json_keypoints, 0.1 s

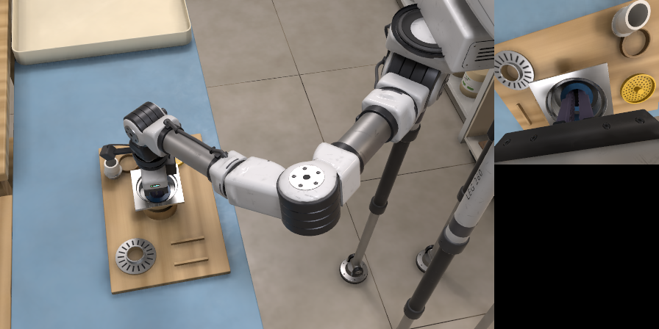R 734 -15 60, 0 0 -100, 0 -100 0, 9. Base. Camera 705 743 1156, -12 -59 -80, -98 18 2
{"arm": {"points": [734.2, -14.9, 179.9, 733.8, -0.5, 59.9, 733.8, -29.6, 59.9]}, "base": [0.0, 0.0, 0.000]}

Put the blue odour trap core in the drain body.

{"arm": {"points": [734.6, -14.8, 177.8, 733.9, -1.7, 57.8, 733.9, -27.9, 57.8]}}
